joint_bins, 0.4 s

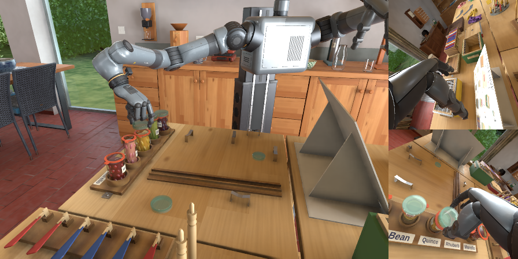R joints -20 67 40 77 101 -94 -72, 336 -661 130, 0 0 -100, 71 71 0, 35, tips 17 9 123, 26 77 125, 6 45 64, -14 43 56. L joints 102 41 -63 79 -108 89 -121, 589 -44 384, 0 0 -100, -100 0 0, 96, tips 17 13 122, 29 -106 123, 6 -107 125, -18 -107 121. Torso joints 660. Base. Camera 1136 -673 458, -88 22 -41, 25 97 0

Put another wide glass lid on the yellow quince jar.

130 123 121 127 124 133 124 53 128 128 128 128 128 128 128 128 128 128 128 128 128 128 128 128 128 128 128 255 128 128 128 128 128 128 128 128 128 128 128 128 128 128 128 128
